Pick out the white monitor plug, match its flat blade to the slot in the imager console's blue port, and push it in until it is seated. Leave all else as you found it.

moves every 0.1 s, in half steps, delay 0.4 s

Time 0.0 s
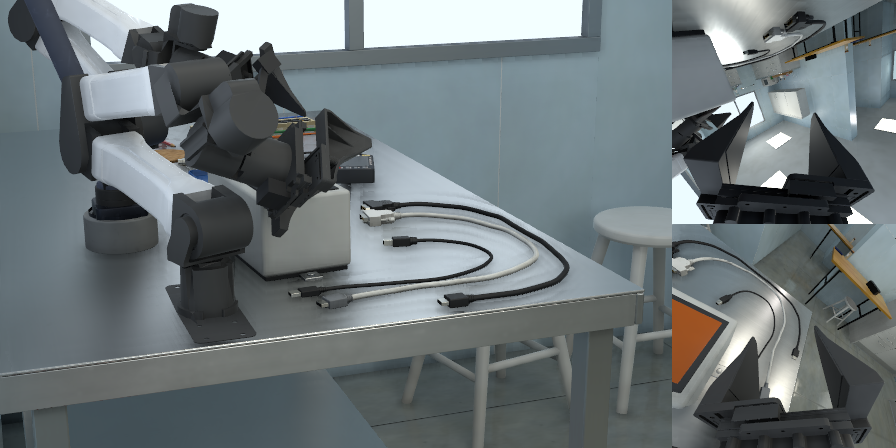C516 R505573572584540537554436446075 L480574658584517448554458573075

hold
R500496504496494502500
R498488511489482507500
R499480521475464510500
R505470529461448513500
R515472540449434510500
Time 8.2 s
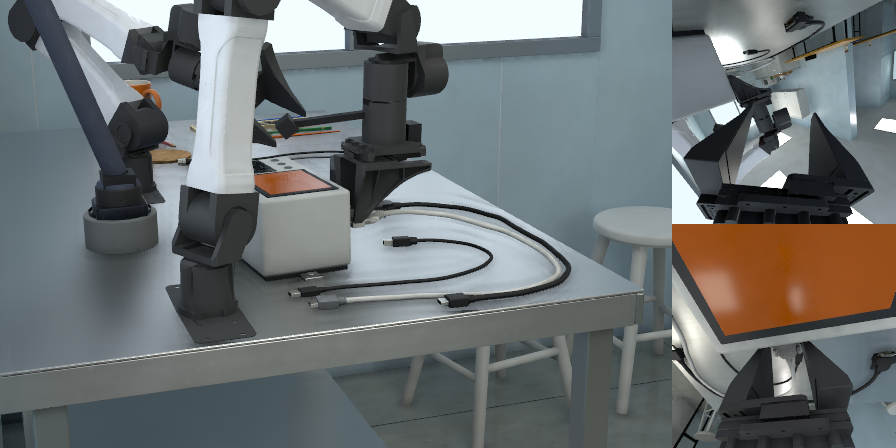C516 R504599602496600501460498592039 L480574658584517448554458573075

R335444391448500578500
R321434379445492586500
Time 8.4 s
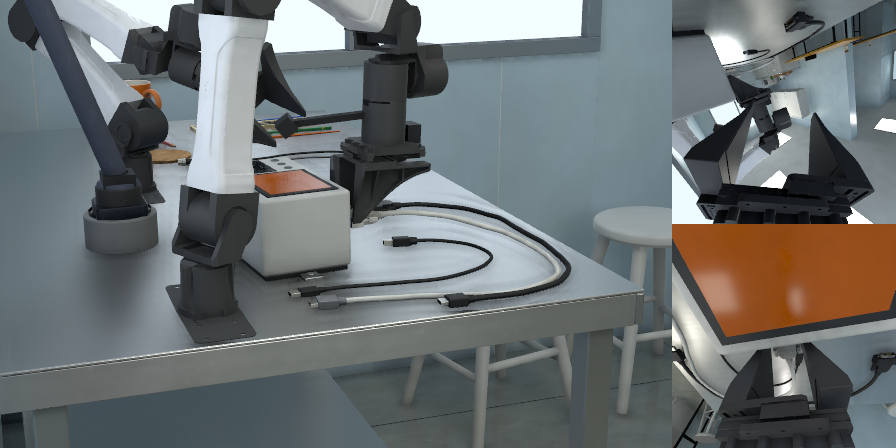C516 R503599602495600500460498592039 L480574658584517448554458573075

R313428369445484591500
R313426369443486589500
R313426369440494590500
R314428375435516587500
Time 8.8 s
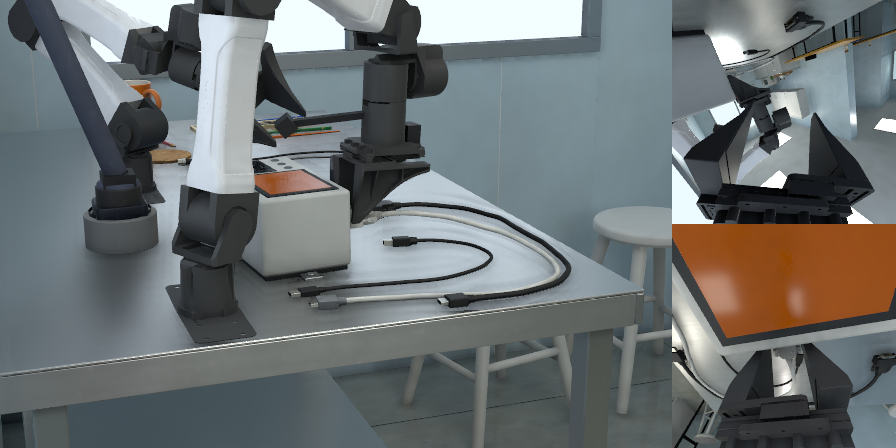C516 R502599601493600499460498592039 L480574658584517448554458573075

R314426379432532585500
R314426382432532585500
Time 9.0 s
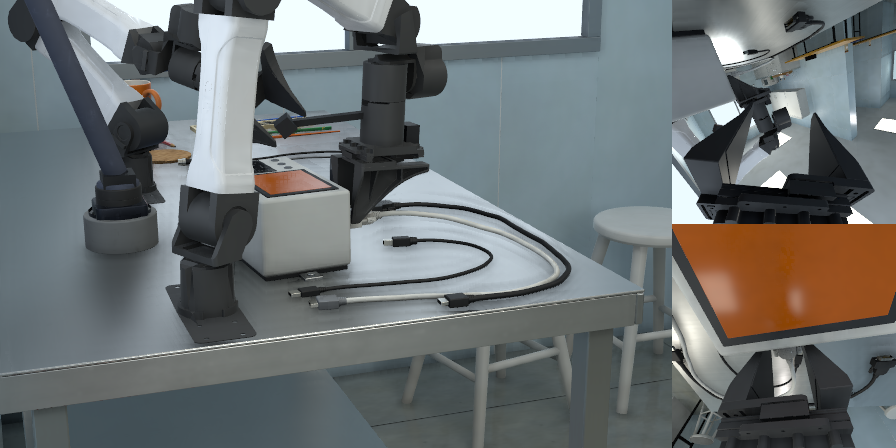C516 R501599601493600499455497589039 L480574658584517448554458573075

R316426383437520588500
R316426379442502588500
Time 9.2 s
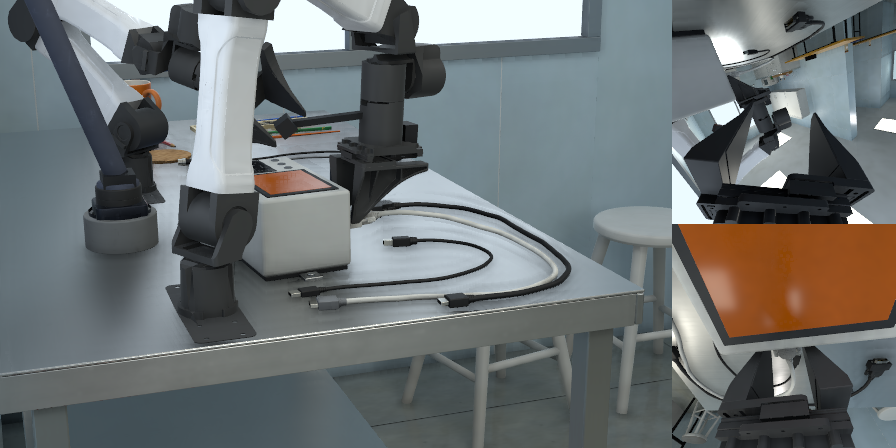C516 R501599601493600499454497589039 L480574658584517448554458573075

R317426377445488591500
hold
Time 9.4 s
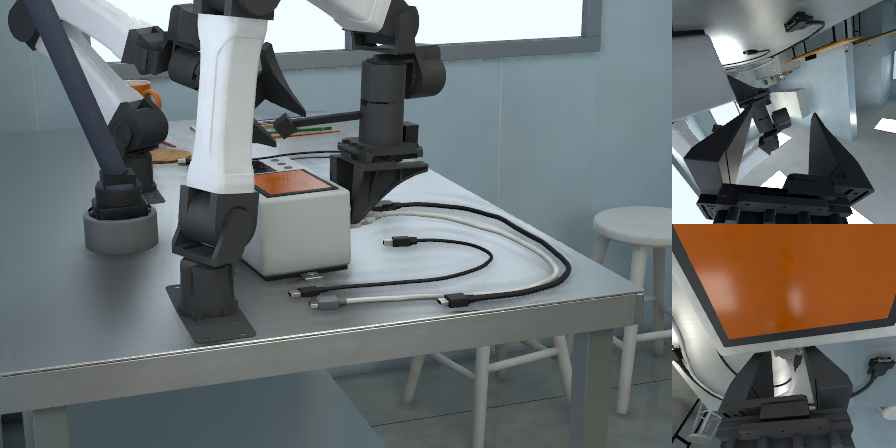C516 R501599601493600499459498591039 L480574658584517448554458573075

R319426375443494589500
R317426377440504587500
